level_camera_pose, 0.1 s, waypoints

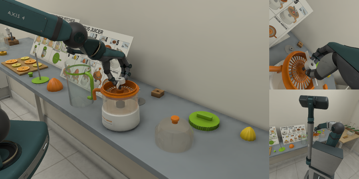R -55 365 836, 24 97 4, 72 -20 66, 29, tips 16 23 124, 24 68 125, 6 66 125. Base. Camera 1398, 0 44 90, 100 1 0
R486591459524597504572480566029t500500500i500500500m500500500 B500500500

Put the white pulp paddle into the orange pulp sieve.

R486591459528596504570477568014t501511498i499495499m500493498 B500500499
